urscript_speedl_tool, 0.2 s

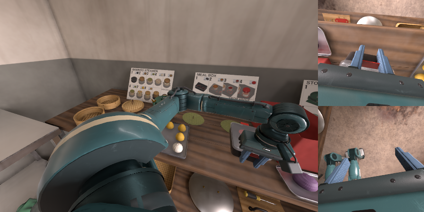R 458 282 -302, 0 100 0, 42 0 -91, 110. L 326 365 232, 4 100 9, -89 0 46, 31. Base. Head 65 30. Camera 457, 0 50 87, 100 0 0

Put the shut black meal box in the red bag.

speedl(in_tool([0.000, 0.000, 0.000, 0.00, 0.00, 0.00]), a=5) # right
rq_move(0) # right
speedl(in_tool([-0.120, 0.075, -0.087, -0.02, -0.01, -0.28]), a=5) # left
rq_move(204) # left
set_base([0.000, 0.000, 0.00])
set_head([0.00, 0.00])
